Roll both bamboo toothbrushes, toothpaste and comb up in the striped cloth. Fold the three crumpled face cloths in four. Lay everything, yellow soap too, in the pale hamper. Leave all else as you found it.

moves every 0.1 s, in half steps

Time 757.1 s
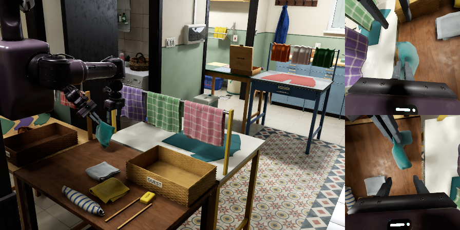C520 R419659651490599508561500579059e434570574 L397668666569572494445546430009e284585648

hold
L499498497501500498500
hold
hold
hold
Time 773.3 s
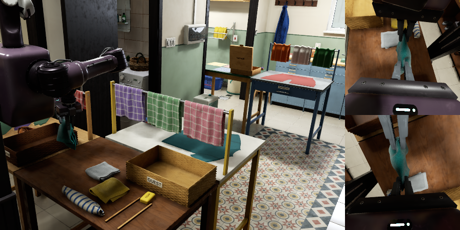C520 R372656609496600505577500564009e436560573 L358654625539579453423499436009e262574640

R502544497e499544502 L501544498e505542503
R500534496e499538502 L501534498e504538505
R500534496e497538501 L500536496e503538502
R500536496e497540501 L499536497e503542502
R499536497e499540502 L499536497e503540502
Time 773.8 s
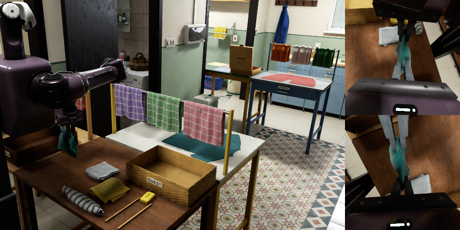C520 R372667608496600505577500564009e436571573 L358665625539579453423500436009e262585640

R499532497e497536501 L499532497e503534502
R501534498e497536501 L499534497e503536502
R502532497e500536500 L499530497e501538503
R500522496e500530500 L499522497e501534503
Le502520501
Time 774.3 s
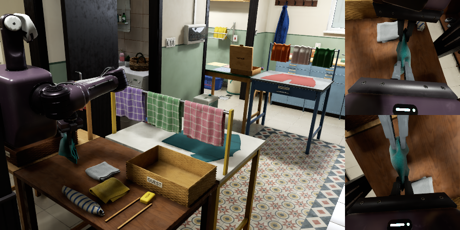C520 R372675609496600505577500564009e437581573 L358673625539579453423500436009e262595640

hold
hold
hold
hold
hold
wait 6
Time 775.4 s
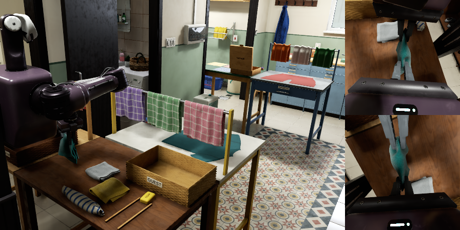C520 R372675609496600505577500564009e437581573 L358673625539579453423500436009e262595640

Re495486501
Re486470504
Re487464502
R506508501 L508508502
R515520511 L516520509497502501500
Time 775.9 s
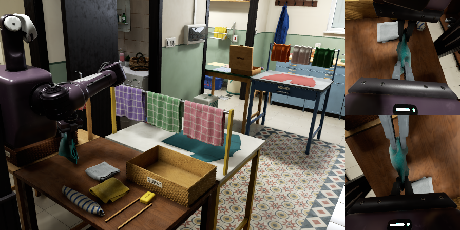C520 R373675609496600505577499564009e434575573 L359673625539579453423500436009e262596640

R520526514498502503500 L520526514
R521526515 L520526517499500502500
R523518516499500502500 L522518518498500503500
R525510517499500502500 L524508519
R527506518498500503500e507498495 L527504521499500502500
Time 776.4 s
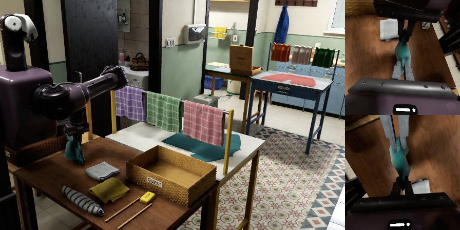C520 R378681614494600504577502564009e437579572 L364679630537578450423497437009e270600645

R527504521498500503500 L529504522498500503500
R529504522498502503500e506512497 L529504522
R529504522498502503500e509518496 L529504522498500503500
R529504522498500503500 L527504521
R528504519 L527506521498500503500
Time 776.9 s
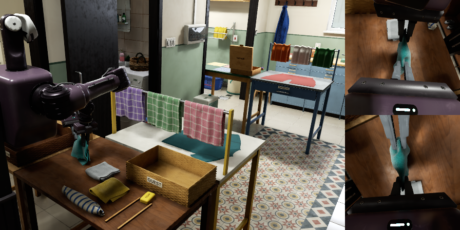C520 R387683621491600502577506564009e439580571 L373681637536578449423494436009e280603649

R525508517498500503500 L525508517498500503500
R523510516 L521510515498500503500
R521512515498502503500 L521510515497500505500
R520512514496502502500 L521512515
R521512515496500502500 L520512514498500503500
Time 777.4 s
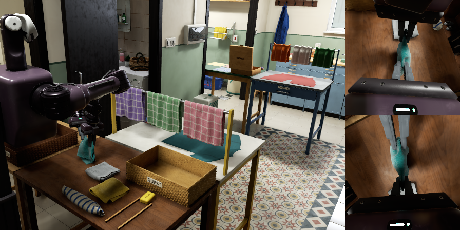C520 R393686626489599499577509563009e439583572 L380684643533578447424490436009e291605652

R521512515497500505500 L520512514497500505500
R520512514497500505500 L521512515497500505500
R522512513498500503500 L521512515498500503500e549498508
R522516513498500503500 L520516514498500503500
R520520514497500505500 L520520514497500505500
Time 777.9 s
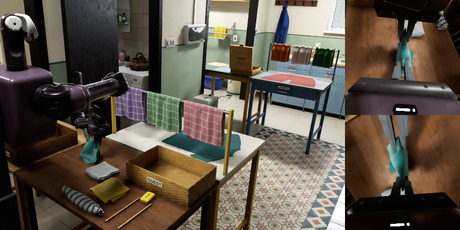C520 R399690631485599496576514563009e437586573 L385688648531578445424485437009e302606653

R518524513497500505500 L520524514494500506500
R520524514497500505500 L520524514497500505500
R521524512495500504500 L521524512497500505500
R521522512495500504500 L518524513497500505500
R517522510497500505500 L516524512497500505500
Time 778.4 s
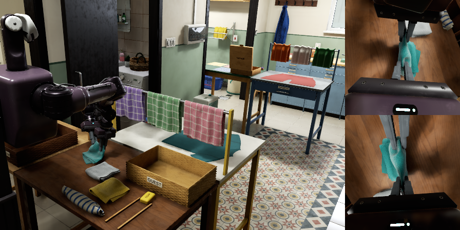C520 R405698636481598492575520563009e432592576 L391696652527577442425480437009e317608652

R514520508497502505500 L514520508497500505500
R513520505 L511518504497500505500
R512518507498500503500 L511518504
R513518505497500505500 L511520504498500503500e568506475
R512518507498500503500 L510518506497500505500e574506469
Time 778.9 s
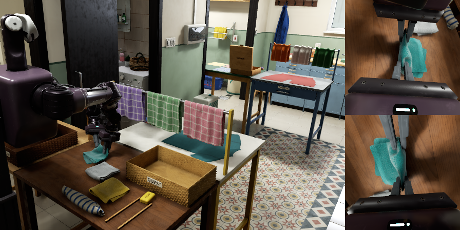C520 R408703639477597490575525562009e426598578 L395702655524576440425475438009e332610648

R511516504496500502500 L510514506497500505500e569510464
R512512503496500502500 L510512503498500503500e562518462
R511514502498500503500 L508512502498498503500e550524462
R508514502498500503500e462530506 L508510502498500503500e538524467
R504506500 L503504499e522518478
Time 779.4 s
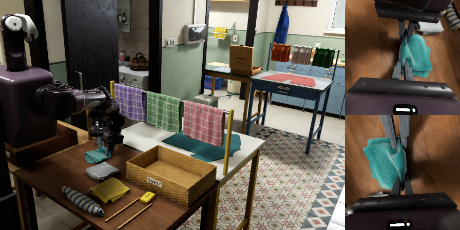C520 R411708642473595487574529561009e417605580 L398706659522575438426471439009e346614639

L499500495499500502500e509510489
Le502504497
hold
R501502494500500500509 L498498496500500500504
R500502493 L497496494
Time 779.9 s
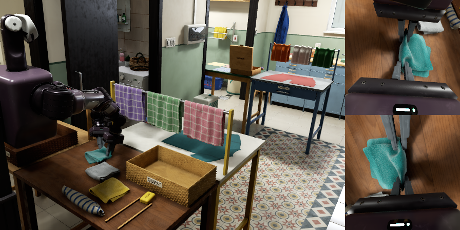C520 R412708642473595487573529561009e416606581 L399707659522575437426471439009e347615638

R498502492501500498510 L495496493500500500509
R499500490501500498508 L495496493
R496498491500502500506 L494496490500500500509
R494496490 L494494490
L493494492
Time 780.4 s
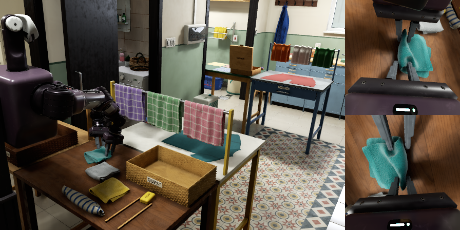C520 R411708642473595487574529561017e417605580 L398706658522575437426471439026e346614639

R498498492 L495494493
R498498492 L495496493
hold
hold
R500498493
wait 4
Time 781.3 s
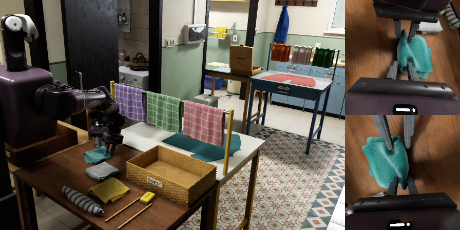C520 R411708641473595487574529561025e418605580 L397706658522575437426471439026e346614640

L498496492
R500498493
hold
hold
R505476496 L494480506
R510456499 L489464519
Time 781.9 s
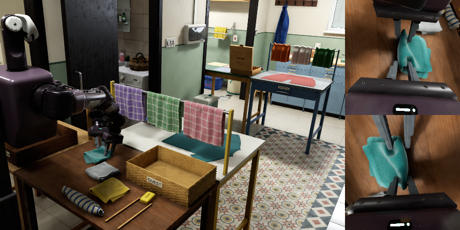C520 R411706641473595487574529561025e419603580 L397705659522575437426471439026e346613640

R513448501503498499500 L486458524
R509454496 L487462522502500501500
R505470487503498499500 L481470524514506499500
R497482485508494498503 L474478517526514495500e460466532
R493488484512492495500 L470478512530518492500e429464547
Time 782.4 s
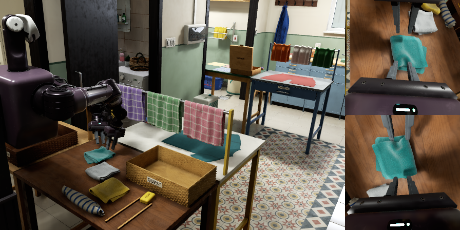C520 R414697640474596490572526564025e428594578 L396698661521577440422477442026e341607645

R490486485514494496500 L471476511530520492500e420462542
R490488485513494498500 L473478510532518493500e428468532
R493488484513494498500 L475478511533516491503
R493490484511494497500 L479480509531518490500
R495488485512492495500 L483482506528518491500
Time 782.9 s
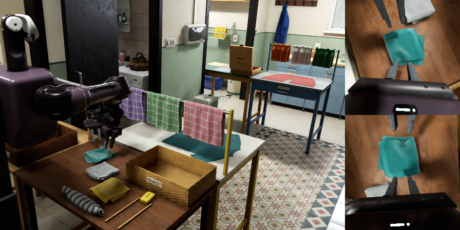C520 R412694637478598500569516571028e440589571 L391694661520588457410498456026e319600654

R495488485513492498500 L486484501528518491500
R497490485513494498500 L489486496528518488504
R498490483513494498500 L491486492526520487500
R498488483513494498500 L490486490525520489500
R498488483513494498500 L489488491525518489500
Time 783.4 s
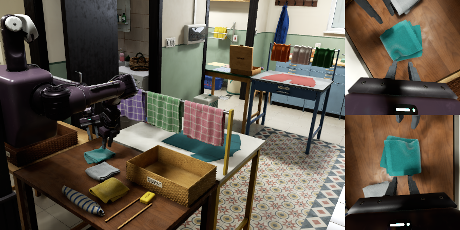C520 R411691633480597511564505577028e448585564 L388691660524594475405517475030e306596655

R496490484511494497500 L489490491524518491500
R491494483509496501500 L488494488521522496500
R489498482505498503500 L488498484521524500500
R490500481504500505500 L489500480520524502500
R490500481504500505500 L490498481520522502500
